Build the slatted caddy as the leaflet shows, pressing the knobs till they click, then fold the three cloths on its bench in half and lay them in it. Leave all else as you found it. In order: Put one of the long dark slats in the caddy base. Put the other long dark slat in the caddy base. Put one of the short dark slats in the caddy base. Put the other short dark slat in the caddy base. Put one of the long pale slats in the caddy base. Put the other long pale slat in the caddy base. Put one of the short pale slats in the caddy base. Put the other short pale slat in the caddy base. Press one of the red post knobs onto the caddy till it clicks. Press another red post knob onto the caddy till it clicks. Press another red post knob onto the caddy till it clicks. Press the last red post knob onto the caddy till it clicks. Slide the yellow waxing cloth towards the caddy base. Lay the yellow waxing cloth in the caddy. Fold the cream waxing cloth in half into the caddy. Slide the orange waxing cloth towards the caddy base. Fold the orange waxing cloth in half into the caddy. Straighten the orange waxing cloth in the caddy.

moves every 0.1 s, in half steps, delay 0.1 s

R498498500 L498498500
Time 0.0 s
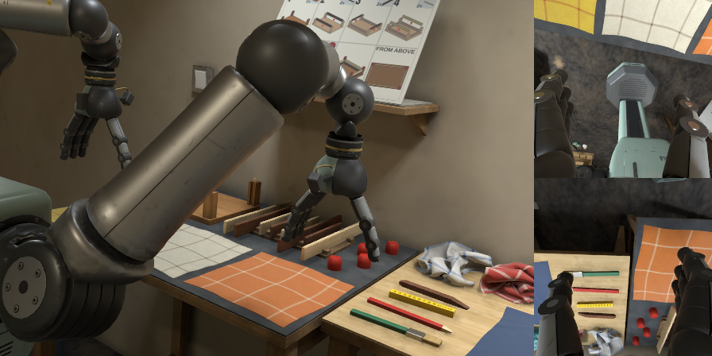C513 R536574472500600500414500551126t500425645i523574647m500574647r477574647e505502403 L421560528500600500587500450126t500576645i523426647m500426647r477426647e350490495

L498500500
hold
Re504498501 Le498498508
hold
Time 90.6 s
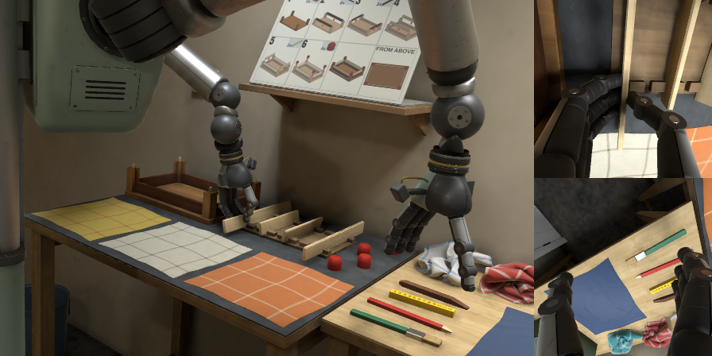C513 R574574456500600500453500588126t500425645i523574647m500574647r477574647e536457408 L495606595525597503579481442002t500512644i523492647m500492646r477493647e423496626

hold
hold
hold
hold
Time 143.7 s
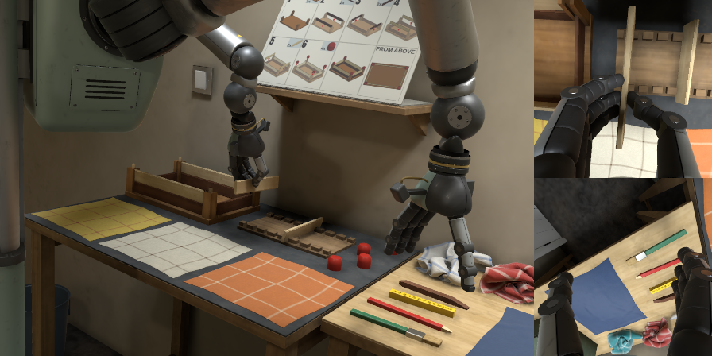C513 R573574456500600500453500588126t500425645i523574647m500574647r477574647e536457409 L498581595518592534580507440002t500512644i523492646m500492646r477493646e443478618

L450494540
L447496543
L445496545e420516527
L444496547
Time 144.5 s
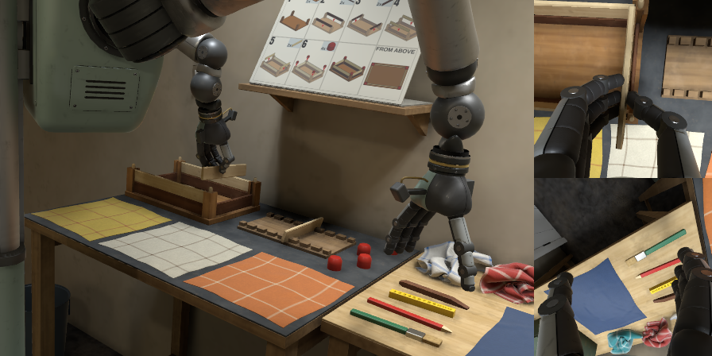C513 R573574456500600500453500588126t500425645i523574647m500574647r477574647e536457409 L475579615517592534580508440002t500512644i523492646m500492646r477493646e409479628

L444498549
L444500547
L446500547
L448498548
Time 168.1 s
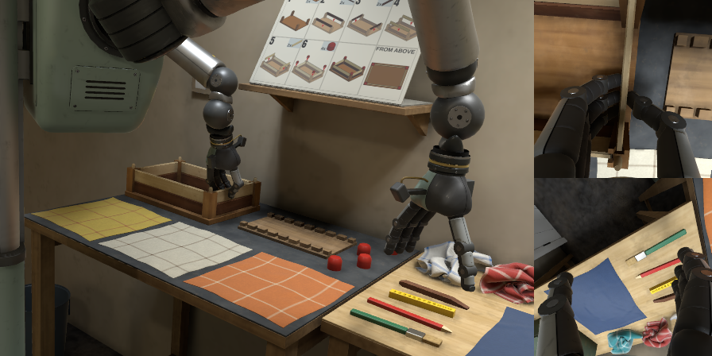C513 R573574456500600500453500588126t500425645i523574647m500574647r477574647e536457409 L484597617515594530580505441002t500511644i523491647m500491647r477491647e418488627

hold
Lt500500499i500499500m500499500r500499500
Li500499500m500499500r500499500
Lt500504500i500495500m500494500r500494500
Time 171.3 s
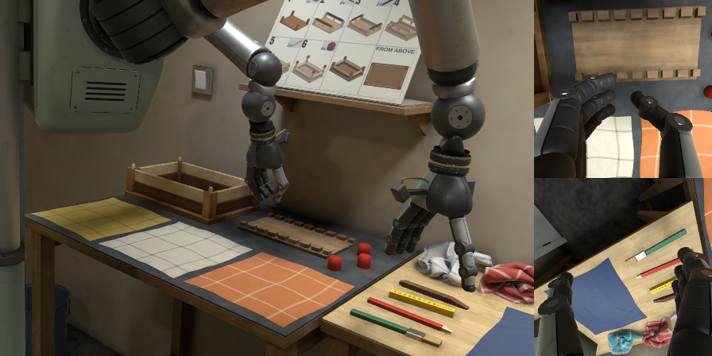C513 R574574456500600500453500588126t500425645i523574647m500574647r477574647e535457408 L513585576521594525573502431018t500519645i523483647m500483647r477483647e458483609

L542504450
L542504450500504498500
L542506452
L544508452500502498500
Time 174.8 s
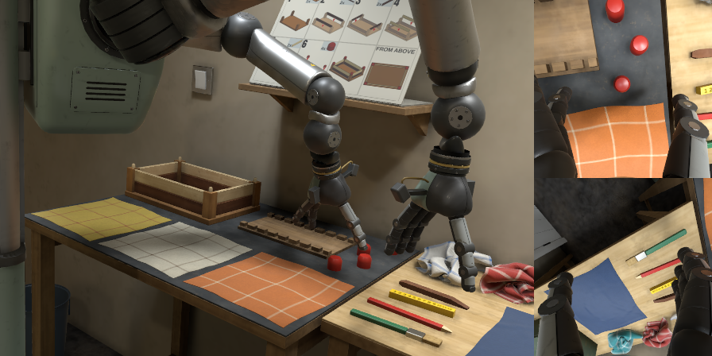C513 R574575456500600500453500588126t500425645i523574647m500574647r477574647e535457408 L548594540526594522566500425125t500572646i523399631m500430647r477398629e485493573

L499510504t500489499m500510499
L501508504t500491499m500510499
L501508504t500492499m500510499
L499508504t500494500m500511500
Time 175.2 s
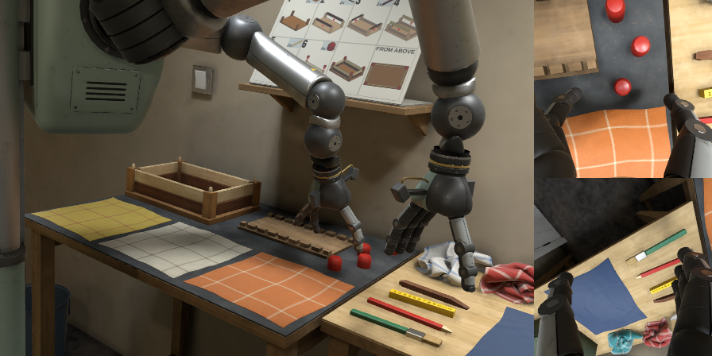C513 R574575456500600500453500588126t500425645i523574647m500574647r477574647e535457409 L548596541526594522566500425103t500562645i523398629m500441646r477397629e485494573

L499510504t500494500m500511500
L499510504t500493500m500512500
L499508504t500492500m500512500
L500508502t500492500m500512500
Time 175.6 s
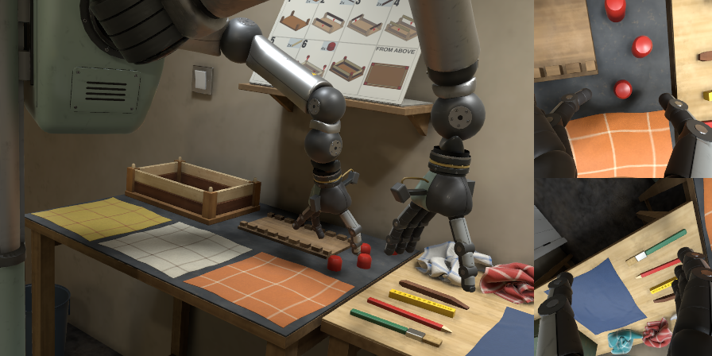C513 R574575456500600500453500588126t500425645i523574647m500574647r477574647e535457408 L549598542526594522566500425083t500555645i523398629m500454646r477397629e485496573

L500510502t500491500m500512500
L497510503t500491500m500511500
L497508503t500491500m500505500
L498508502t500491500m500504500
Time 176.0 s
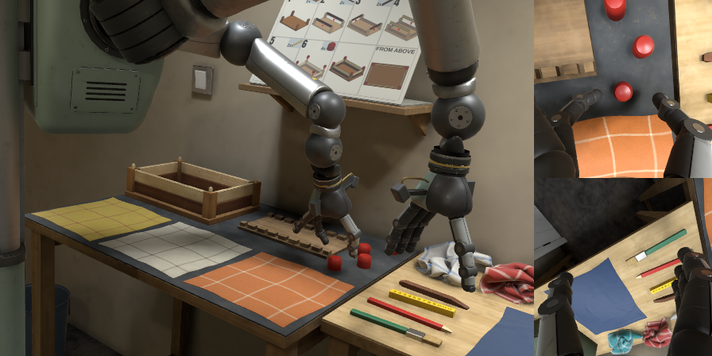C513 R574575456500600500453500588126t500425645i523574647m500574647r477574647e535457408 L549601542526594522566500425059t500545645i523398629m500468646r477397629e485498572

L498510500t500491500
L498510500t500490500
L498508502t500499500m500503500
L496508501t500493498i500501501m500513497r500503503
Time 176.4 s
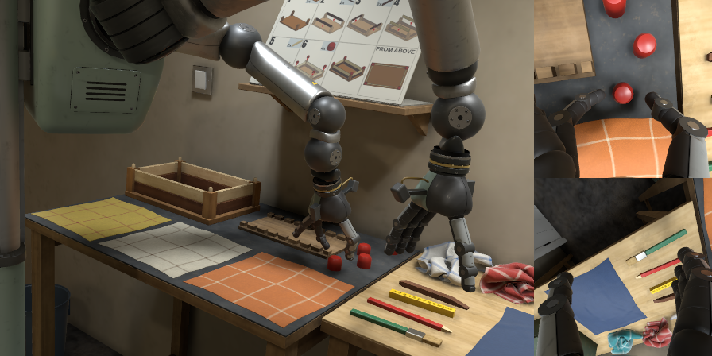C513 R574575456500600500453500588126t500425645i523574647m500574647r477574647e535457408 L549604542526594522566500425049t500536645i523398629m500470646r477397629e485499572

L496510501t500498499i500499500m500500501r500501500
L498510500t500498500m500499501
L498510500t500497500m500494501r500499499
L496510501i500501501r500498498
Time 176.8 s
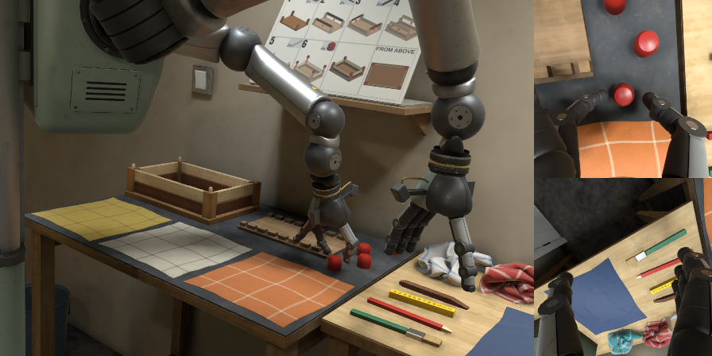C513 R574575456500600500453500588126t500425645i523574647m500574647r477574647e535457408 L549606542526594522566500425044t500534645i523396628m500473647r477401632e485500571

L496510501m500498500
L498508502r500496496
L498508500r500496496
L498510500r500497498
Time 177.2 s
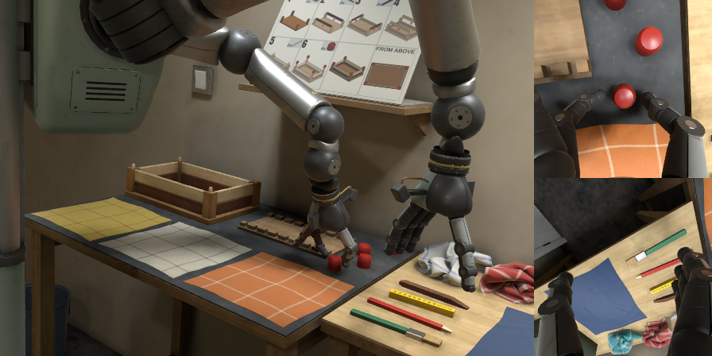C513 R574575456500600500453500588126t500425645i523574647m500574647r477574647e535457408 L549608542526594522566500425044t500532644i523397629m500470647r477401632e485502571

L498510500
L498508502r500496496
Lr500498498
hold
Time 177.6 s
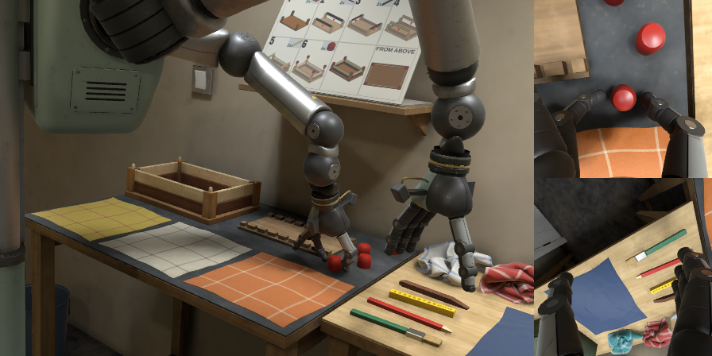C513 R574575456500600500453500588126t500425645i523574647m500574647r477574647e535457408 L549611542526594522566500425044t500532644i523397629m500470647r477398630e485504570

hold
Lt500499501m500502500
Lt500496501m500505500
Lm500505500
Lt500495500m500505500
Lt500494500m500505500
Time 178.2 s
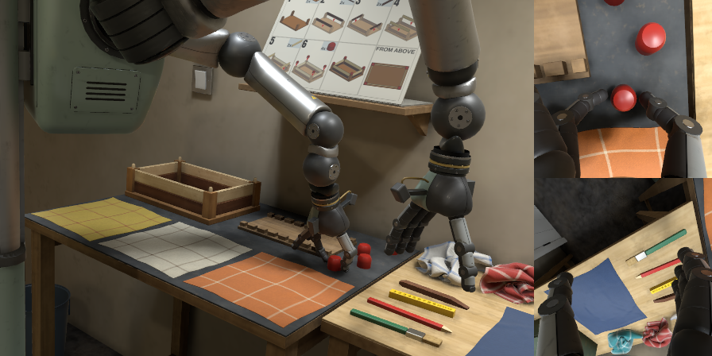C513 R574575456500600500453500588126t500425645i523574647m500574647r477574647e535457409 L549611542526594522566500425038t500530645i523397629m500474647r477397629e485504570

Lt500494500m500505500
Lt500494500m500505500
Lt500497500m500505500
Lt500492497i500501501m500513496r500501501
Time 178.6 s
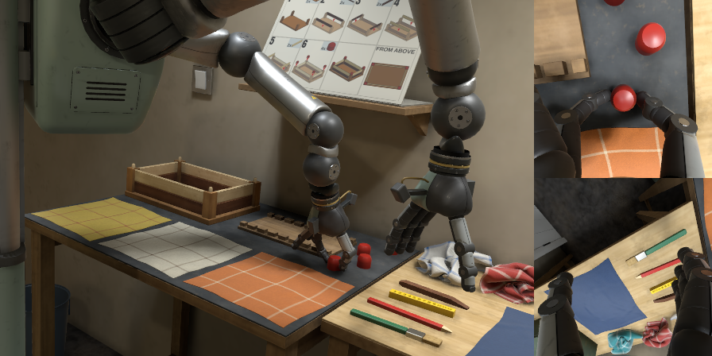C513 R574575456500600500453500588126t500425645i523574647m500574647r477574647e535457409 L549611542526594522566500425029t500524645i523397629m500478647r477397629e485504570

Lt500480492i500504503m500530486r500506505
Lt500469485i500507505m500544473
Lt500468484i500506505m500545471r500506505
Lt500468483i500506505r500506505
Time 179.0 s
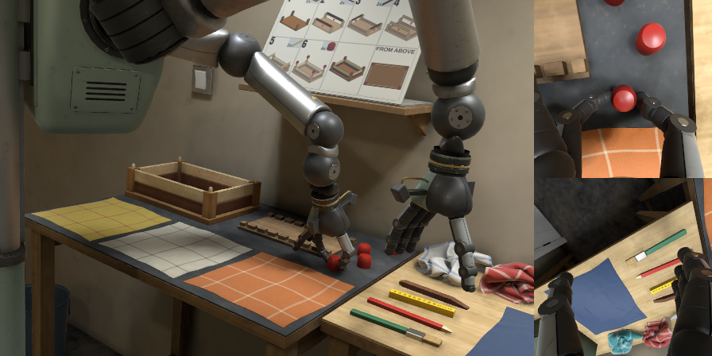C513 R574575456500600500453500588126t500425645i523574647m500574647r477574647e535457409 L549611542526594522566500425024t500522645i523403633m500481646r477402633e485504570

Lt500468484i500507505r500506505
Lm500545472r500507505
Li500507504r500507504
Li500507504r500504503
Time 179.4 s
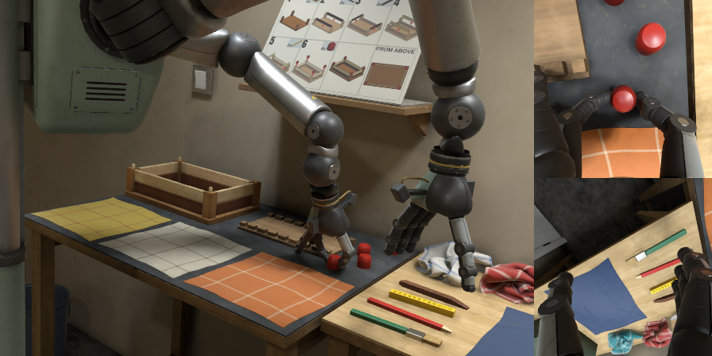C513 R574575456500600500453500588126t500425645i523574647m500574647r477574647e535457409 L549611542526594522566500425023t500522644i523409638m500481646r477408638e485504570

Li500507504r500505503
Li500507504r500505503
Li500507504r500502501
Li500506503r500502501
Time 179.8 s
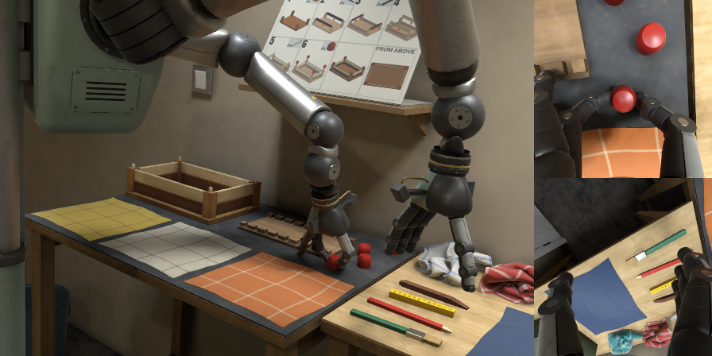C513 R574575456500600500453500588126t500425645i523574647m500574647r477574647e535457409 L549611542526594522566500425023t500522644i523417642m500481646r477415642e485504570

L496494499
L496480501
L495462503r500502501
L493450505
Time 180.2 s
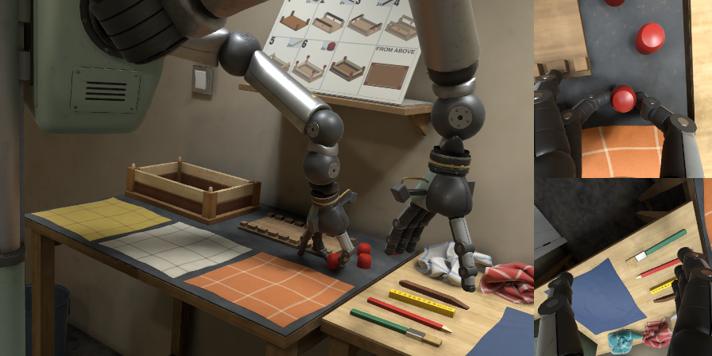C513 R574575456500600500453500588126t500425645i523574647m500574647r477574647e535457409 L549608542526594523566500425023t500522644i523421645m500481646r477416643e485501572

L488446508e499462514
L478452516502498500500
L471462520502496500500i500501500m500545471r500502501
L461468526500494500500
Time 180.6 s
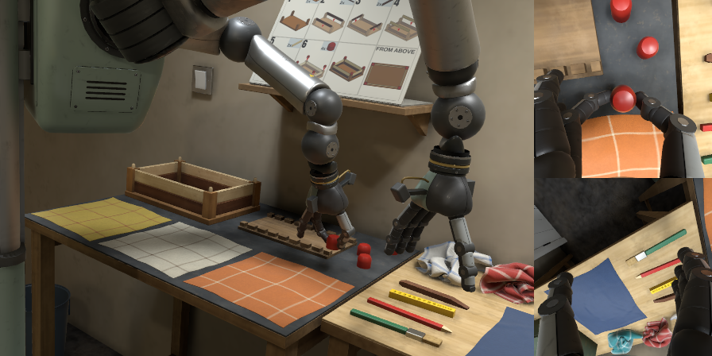C513 R574575456500600500453500588126t500425645i523574647m500574647r477574647e535457409 L546597544526594523567500426023t500522644i523422645m500481646r477417643e484493577

L452470532500494500500
L444472539500494500500
L439476542500494500500
L437478543500494500500e474462541
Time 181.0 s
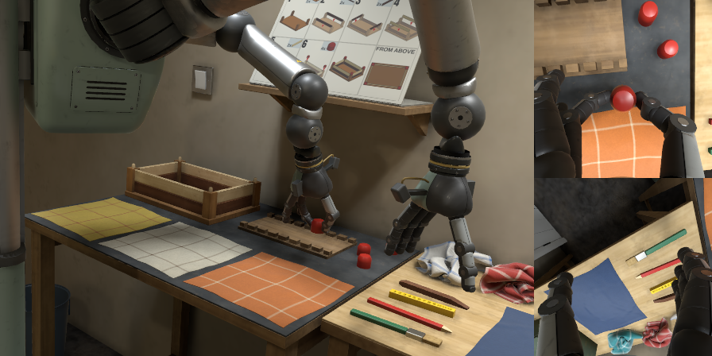C513 R574575456500600500453500588126t500425645i523574647m500574647r477574647e536457409 L537592551525594524570500428023t500522644i523423645m500481646r477419644e480490585

L436480545e470454540
L434482547500496500500e465474545
L432486546500494502500e460490548
L439486544500494502500e462488543
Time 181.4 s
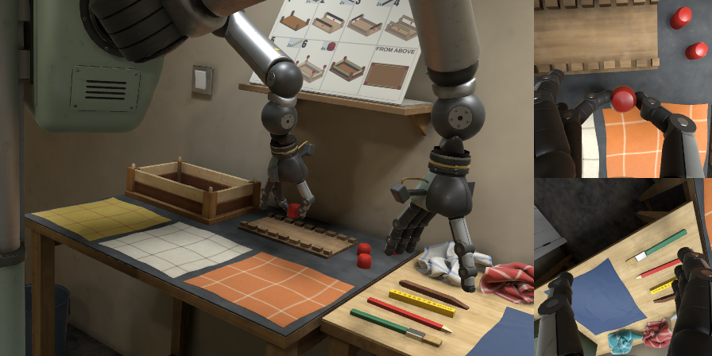C513 R574575456500600500453500588126t500425645i523574647m500574647r477574647e536457409 L522587562524594525573500431022t500521644i523423645m500481646r477419644e470482598

L443488542502496500500
L444490541502496500500
L448490541500496500500
L447492543500496500500
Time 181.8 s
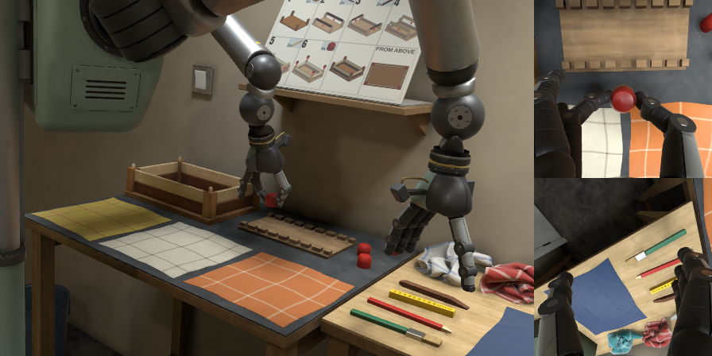C513 R574575456500600500453500588126t500425645i523574647m500574647r477574647e536457409 L509585571523594527575500434022t500521644i523423645m500481646r477419644e460479607

L447492543
L449492544500496500500
L449492546
L447494545500496502500
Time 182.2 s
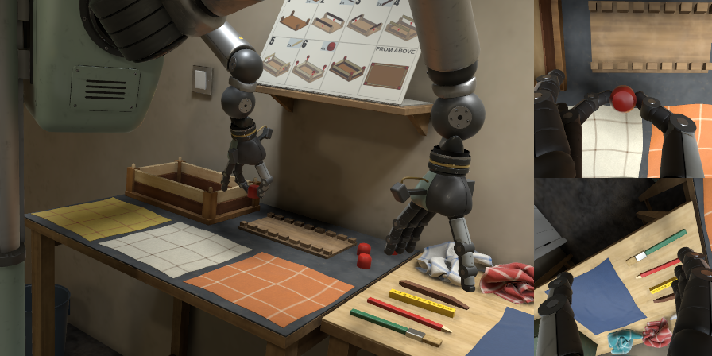C513 R574575456500600500453500588126t500425645i523574647m500574647r477574647e536457409 L500584580523593527576500436022t500521644i523423645m500481646r477419644e451479614

L445496545
L447496545500496500500e436498529
L447496543e433496526
L446496541502496500500e426508526
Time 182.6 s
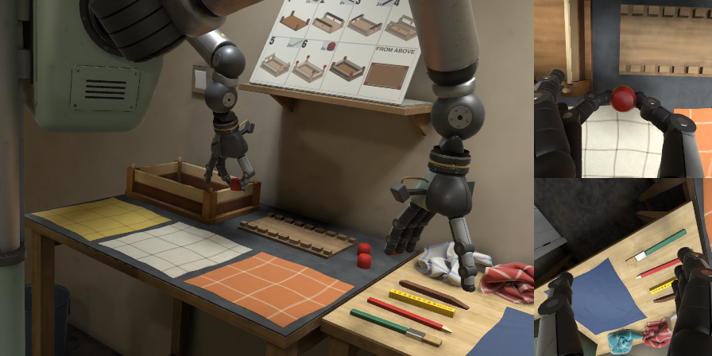C513 R573574456500600500453500588126t500425645i523574647m500574647r477574647e536457409 L489583590521594528578501438022t500521644i523423645m500481646r477419644e436478622

L448500537
L451506534
L456512529
L468512523
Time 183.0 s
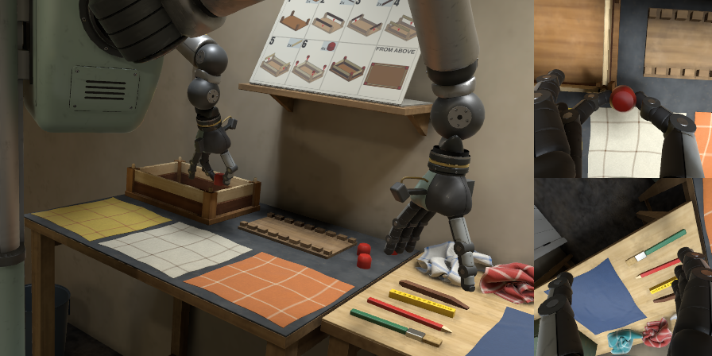C513 R573574456500600500453500588126t500425645i523574647m500574647r477574647e536457409 L476583599521593529579501439022t500521644i523423645m500481646r477419644e417482627

L478510516
hold
L496500501
L498498500
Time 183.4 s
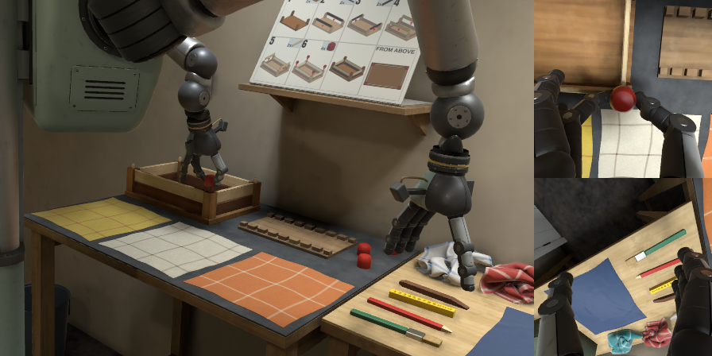C513 R573574457500600500453500588126t500425645i523574647m500574647r477574647e536457409 L473585602521593529579501439022t500521644i523423645m500481646r477419644e412483628

hold
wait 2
L498498498
hold
hold
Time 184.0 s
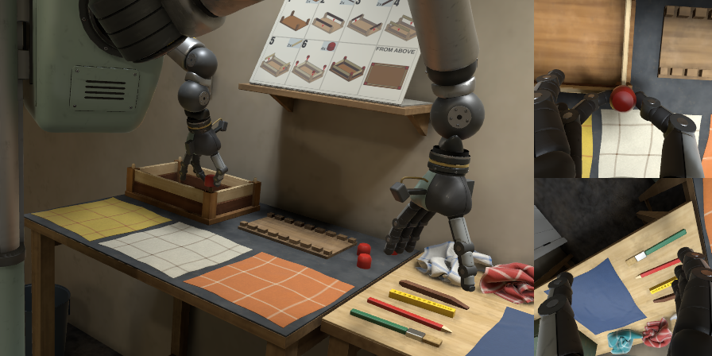C513 R573574457500600500453500588126t500425645i523574647m500574647r477574647e536457409 L473585602521593529579501439022t500521644i523423645m500481646r477419644e412483628

hold
L498500498498502500500
L500502500
L500502500500504502500
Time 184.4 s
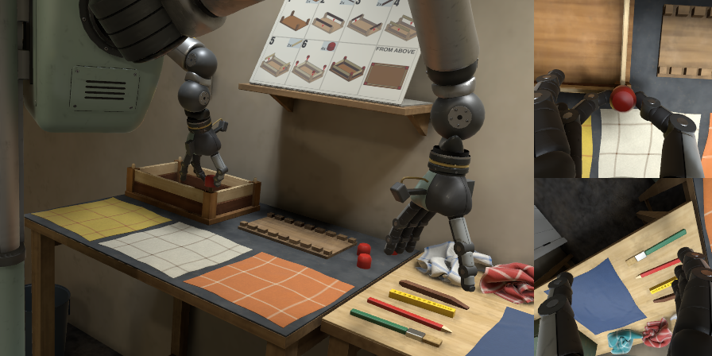C513 R573574456500600500453500588126t500425645i523574647m500574647r477574647e536457409 L473586602521594528579501438022t500521644i523423645m500481646r477419644e411483628

L498502500502506502500
hold
L498502500500504500500
L500502500500506502500
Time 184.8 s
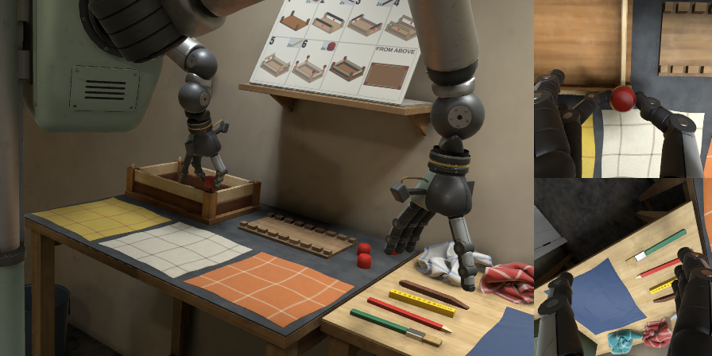C513 R574574456500600500453500588126t500425645i523574647m500574647r477574647e536457409 L473586602521594528577502436022t500521644i523423645m500481646r477419644e412483628

L498502500
L498504500500502500500
L498504500
L498504500
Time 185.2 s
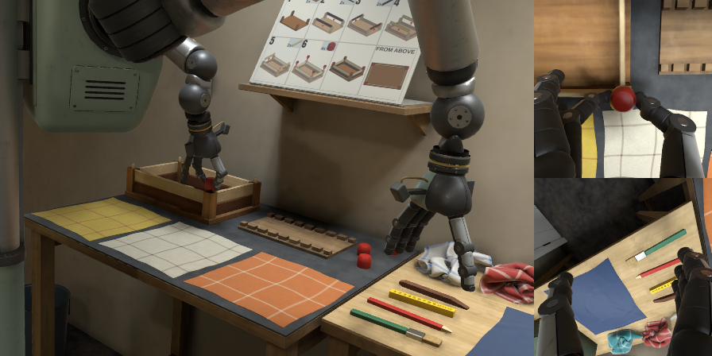C513 R573574456500600500453500588126t500425645i523574647m500574647r477574647e536457409 L473587602521594527575503434022t500521644i523423645m500481646r477419644e411484628

L498506498
L498506498
L498506498
L498506500e500512502
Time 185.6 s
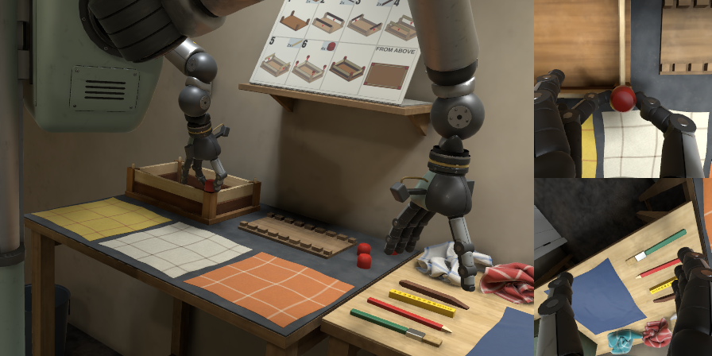C513 R573574457500600500453500588126t500425645i523574647m500574647r477574647e536457409 L473589602521594527575503434022t500521644i523423645m500481646r477419644e412485628

L498504500e495518503
L498504498
L498508500
L498498500
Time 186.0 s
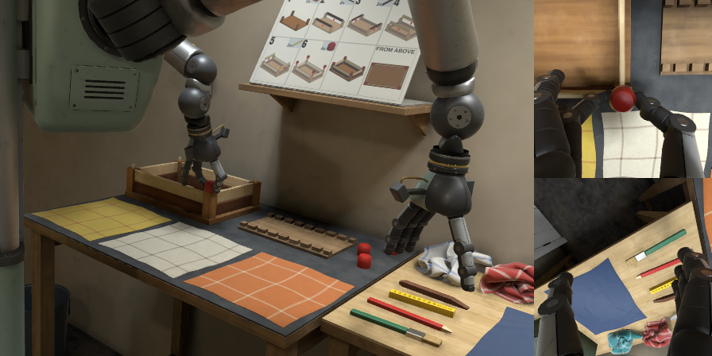C513 R573574456500600500453500588126t500425645i523574647m500574647r477574647e536457409 L473590602521594527575503434022t500521644i523423645m500481646r477419644e411487628

Lt500471485r500501500
hold
hold
Lr500502501
hold
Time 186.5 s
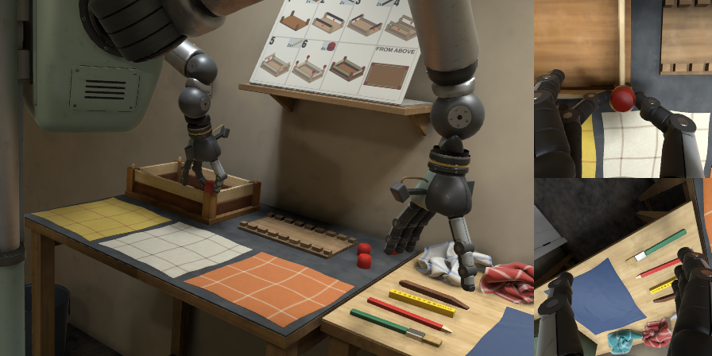C513 R573574456500600500453500588126t500425645i523574647m500574647r477574647e536457409 L473589602521594527575503434022t500521644i523423645m500481646r477420644e411487628

hold
L498500500
L498502500
L498504498
hold
L498506500
hold
L498508500
L498510500
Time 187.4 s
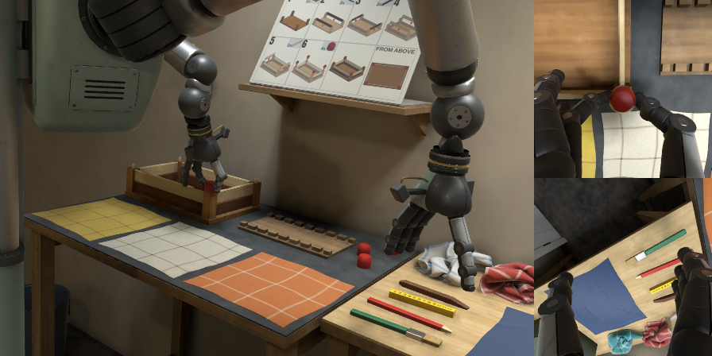C513 R573574456500600500453500588126t500425645i523574647m500574647r477574647e536457409 L473590602521594527575503434022t500520644i523423645m500480646r477422645e411487628

hold
L498512500
hold
L496514499
hold
L496516499
